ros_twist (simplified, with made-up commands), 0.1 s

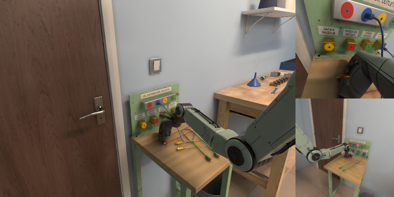R 591 413 0, -18 34 -92, 96 27 -9, 10, tips 23 36 129, 24 77 131, 8 53 90, -13 48 80. Base. Camera -248 296 546, 92 20 -33, 20 -98 -4

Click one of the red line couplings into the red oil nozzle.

twist: {linear: {x: 0.000, y: 0.000, z: 0.000}, angular: {x: 0.00, y: 0.00, z: 0.00}}
gripper: {position: 0.000}
thumb: {thumb_x: 0.010, thumb_y: 0.095, thumb_z: -0.046}
index: {index_x: 0.020, index_y: -0.090, index_z: -0.047}
middle: {middle_x: 0.000, middle_y: -0.006, middle_z: -0.028}
ring: {ring_x: 0.000, ring_y: 0.000, ring_z: -0.019}
cmd_vel: {linear: {x: 0.000, y: 0.000}, angular: {z: 0.00}}
